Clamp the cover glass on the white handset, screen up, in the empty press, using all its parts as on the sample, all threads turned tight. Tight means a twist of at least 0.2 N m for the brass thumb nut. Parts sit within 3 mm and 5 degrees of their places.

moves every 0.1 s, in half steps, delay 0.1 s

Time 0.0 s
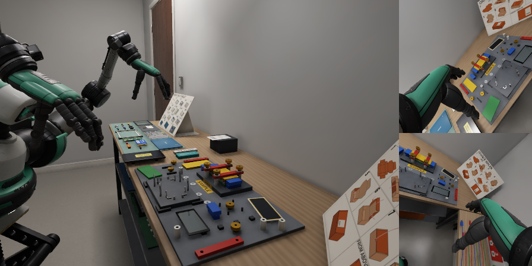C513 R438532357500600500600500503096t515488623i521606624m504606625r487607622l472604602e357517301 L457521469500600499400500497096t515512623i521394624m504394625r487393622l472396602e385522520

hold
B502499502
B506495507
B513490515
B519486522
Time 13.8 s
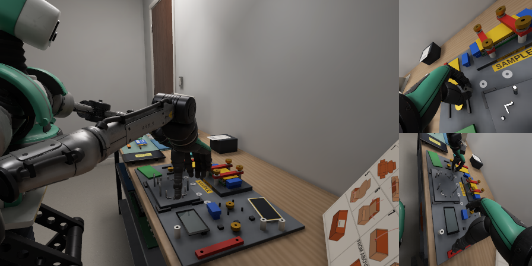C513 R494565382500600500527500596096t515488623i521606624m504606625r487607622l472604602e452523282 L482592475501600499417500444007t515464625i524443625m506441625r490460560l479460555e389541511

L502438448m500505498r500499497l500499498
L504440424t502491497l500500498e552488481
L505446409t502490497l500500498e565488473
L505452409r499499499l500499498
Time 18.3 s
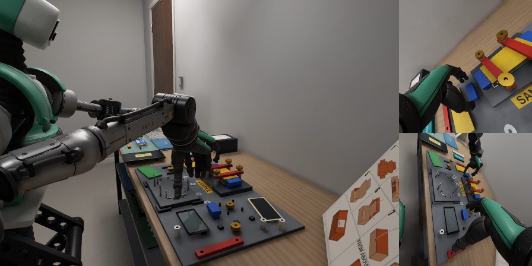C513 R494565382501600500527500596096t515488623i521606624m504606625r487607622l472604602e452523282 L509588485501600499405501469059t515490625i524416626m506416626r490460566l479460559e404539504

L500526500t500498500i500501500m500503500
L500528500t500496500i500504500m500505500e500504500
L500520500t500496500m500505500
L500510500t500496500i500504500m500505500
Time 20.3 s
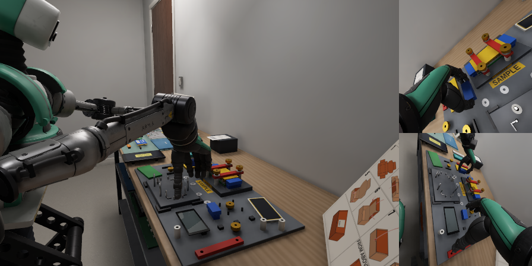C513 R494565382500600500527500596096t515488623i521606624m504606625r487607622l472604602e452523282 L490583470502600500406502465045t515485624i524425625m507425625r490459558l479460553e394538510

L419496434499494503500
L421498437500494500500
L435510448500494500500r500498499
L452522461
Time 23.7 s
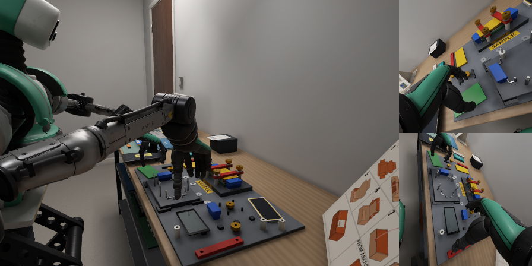C513 R493565382501600500527500596096t515488623i521606624m504606625r487607622l472604602e452523282 L452587475501600499416500446061t515491624i524416626m507415625r490460566l478461559e362533516

L489532516
hold
hold
L500508500
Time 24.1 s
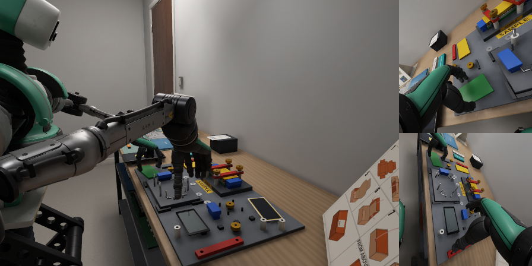C513 R494565382500600500527500596096t515488623i521606624m504606625r487607622l472604602e452523282 L450593478501600499417500444061t515491624i524416626m507415625r490460566l478461559e360533516

L500516500498500501500
L500516500
L500512500
hold
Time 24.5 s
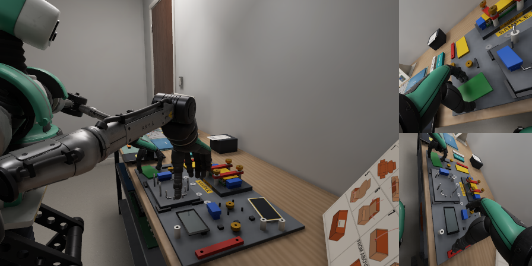C513 R494565382501600500527500596096t515488623i521606624m504606625r487607622l472604602e452523282 L450595478500600498417499444061t515491624i524416626m507415625r490460566l478461559e360534516

hold
L500500500
Lt500495500i500505500m500505500
hold
Lt500495500i500505500m500505500
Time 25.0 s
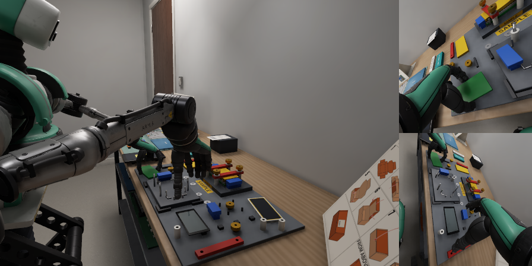C513 R494565382501600500527500596096t515488623i521606624m504606625r487607622l472604602e452523282 L450596478500600498417499444057t515490624i524418626m507418625r490460566l478461559e360534516

Lt500495500i499502500
Lt501483498i499508499m500507498r500500498l501500499
Lt502471495i499513498m499513497r500500497l501500497
Lt503468493i499516498m499515496
Lt503467492i499517497m499517496r500500497l501500497
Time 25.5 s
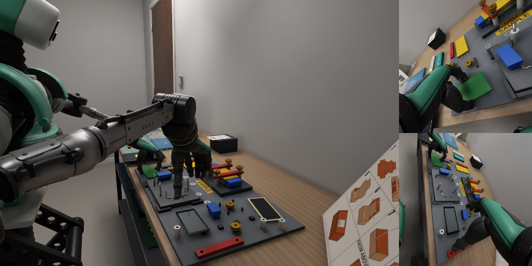C513 R494565382501600500527500596096t515488623i521606624m504606625r487607622l472604602e452523282 L450596478500600498417499444052t515487624i524420625m506420625r490460564l479461557e360534516

Lr500500497
Li498517497l500500498
Lt502474494i499514498m500513497r500500497l500500498
Lt502473493m500514496l500500498
hold
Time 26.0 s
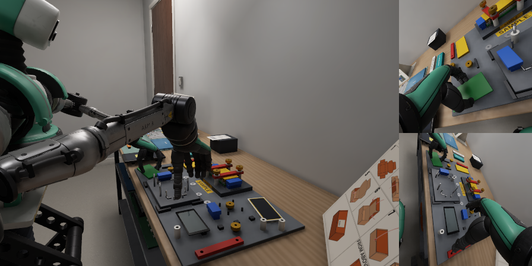C513 R494565382501600500527500596096t515488623i521606624m504606625r487607622l472604602e452523282 L450595478500600498417499444045t515482624i524422625m506422625r490460559l479461553e361534516

Lt502472493i498515498r500499498l500499498
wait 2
Lr499499499l500499499
Ri501500500r500492501l500499501
Ri502500500m501500500r500462496l502480507
Ri502500500m502500500r502437471l505448498 Li499514497r500499499l500499500
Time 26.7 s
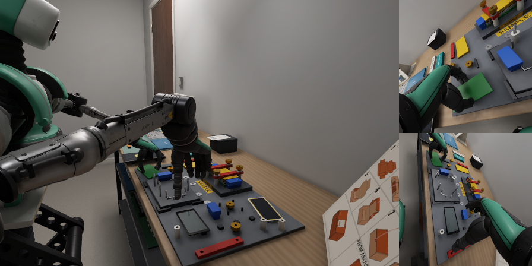C513 R494565382501600500527500596096t515488623i522605624m504606625r487601622l472603603e452523282 L450595478500600498417499444045t515482624i523423625m506423625r490459557l478459551e361534516

Rm502500500r502447450l507438471
Rr502474452l505459452
Rr501496473l502486462
Rl500500483
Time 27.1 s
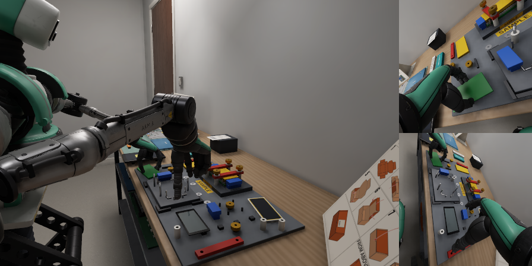C513 R494565381501600500527500596096t515488623i523606624m506606625r490540572l479538570e452523282 L450595478500600498417499444045t515483624i524423625m506423625r490458556l478458551e361534516

hold
Rt500505501i501491501m500494500r500500499l501501498 L497506499
Rt500511501i501486501m500489500r500500499 L497502499
Rt500512501i500486500m500488500 L498498501
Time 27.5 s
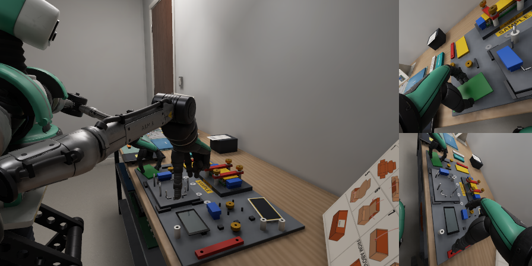C513 R494565382501600500527500596096t515491624i524600625m506603625r490540567l479539561e452523282 L450595478500600498417499444045t515482624i524423625m506423625r490458556l478458551e361534516

Rt500513500i500489500m500488500l500500499 L498494501
Rt500512500i500488500m500488500 L499480498t503471492r500499499
Rt500513500i500487500m500488500 L501458495
Rt500513500i500488500m500488500 L510440482e519486505
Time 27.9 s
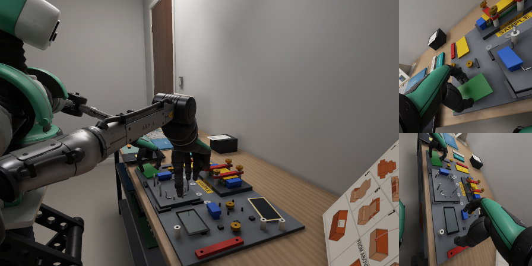C513 R494565382501600500527500596063t515507624i524583625m506587625r490540566l479539560e452523282 L450592478500600498417499444044t514483624i524423625m506423624r490457556l478458551e360532516

Rt500511500i500488500m500488500 L523434461500504500500
Rt500510500i500493500m500488500 L539442440500508500500
Rt500509500i500495500m500493500 L547460426500510500500
Rt500502500i500497500m500495500 L552476419500512500500
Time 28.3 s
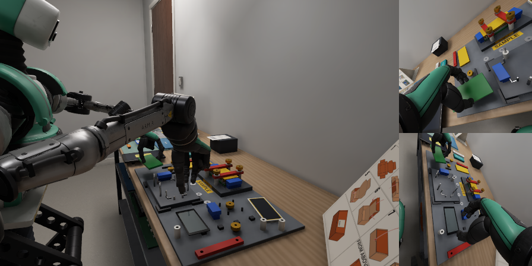C513 R494565382501600500527500596035t515521624i524570625m506572625r490540566l479539560e452523282 L456580469501600498415500447044t514483624i524424625m506423624r490457556l478458551e375534516

Rt500503500m500496500 L553484416500512500500e607520472
Rm500498500 L553486416500510500500t505470492e605514466
Rt501513497i499494498m500494498r500500498l500500498 L553484416500510500500e600512458
Rt500501500i500499500m500499500r500500499l501500500 L553492416500512500500e593512453
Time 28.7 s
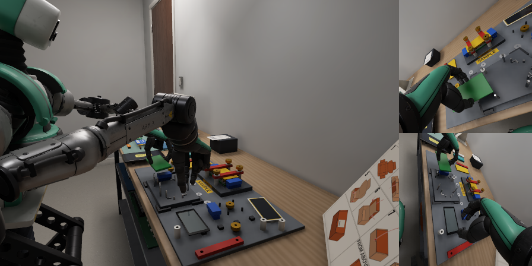C513 R494565382501600500527500596028t515525624i524567625m506568625r490540566l479539560e452523282 L467577451500600498411499454044t515483624i524424625m506423624r490457556l478458551e397538509

Rt500508498i500496499m500496498r500500499l500500499 L553502416499512498500e584510449
Rt499496501i500503501m500502501r500500501l500500501 L541522432499508498500
L528540456
Ri500503501 L511542480500502500500
